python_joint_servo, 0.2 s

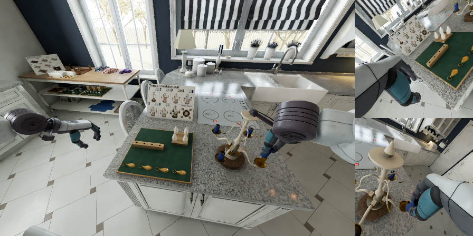R joints 106 65 -100 137 56 -102 117, 512 -294 273, -1 2 -100, 67 -74 -2, 18, tips 21 39 153, 30 78 154, 6 78 154. L joints 104 109 -106 122 84 -43 -3, 427 559 198, 0 0 -100, -97 26 0, 40, tips 22 -28 153, 30 -89 155, 6 -88 155. Torso joints 556. Base. Head 13 40. Camera 129 18 696, 75 17 -64, 22 -98 0
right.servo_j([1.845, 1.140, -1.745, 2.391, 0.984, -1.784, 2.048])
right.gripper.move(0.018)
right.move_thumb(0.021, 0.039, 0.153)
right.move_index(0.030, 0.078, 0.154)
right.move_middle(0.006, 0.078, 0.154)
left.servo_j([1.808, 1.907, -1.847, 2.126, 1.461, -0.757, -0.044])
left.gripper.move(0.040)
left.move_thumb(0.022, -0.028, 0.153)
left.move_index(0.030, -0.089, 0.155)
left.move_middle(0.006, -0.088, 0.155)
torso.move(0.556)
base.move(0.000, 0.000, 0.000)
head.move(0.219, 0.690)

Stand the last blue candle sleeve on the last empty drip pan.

right.servo_j([1.816, 1.192, -1.771, 2.350, 0.917, -1.748, 2.019])
right.gripper.move(0.003)
right.move_thumb(0.023, 0.052, 0.150)
right.move_index(0.030, 0.069, 0.152)
right.move_middle(0.006, 0.074, 0.153)
left.servo_j([1.806, 1.905, -1.850, 2.124, 1.461, -0.757, -0.044])
torso.move(0.557)
head.move(0.217, 0.690)
